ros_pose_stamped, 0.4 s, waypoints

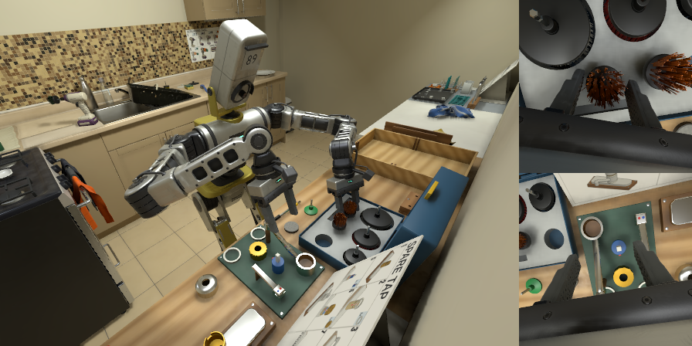R 496 -169 199, 34 4 -94, 12 -99 0, 68. L 517 113 63, 33 -8 -94, -26 -97 0, 53. Base. Camera 810 -479 622, -66 52 -55, 65 76 -6
right_pose: {position: {x: 0.4962, y: -0.1689, z: 0.1986}, orientation: {x: -0.983, y: -0.060, z: -0.173, w: 0.010}}
right_gripper: {position: 0.0682}
left_pose: {position: {x: 0.5166, y: 0.1128, z: 0.0628}, orientation: {x: 0.977, y: -0.128, z: 0.171, w: 0.021}}
left_gripper: {position: 0.0530}
base: {forward: 0.0000, left: 0.0000, turn_left: 0.000}

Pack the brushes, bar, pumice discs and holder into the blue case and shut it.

right_pose: {position: {x: 0.4963, y: -0.1688, z: 0.1985}, orientation: {x: -0.983, y: -0.062, z: -0.174, w: 0.010}}
left_pose: {position: {x: 0.5070, y: 0.1115, z: 0.1075}, orientation: {x: 0.977, y: -0.128, z: 0.171, w: 0.021}}
base: {forward: -0.0006, left: -0.0001, turn_left: 0.000}
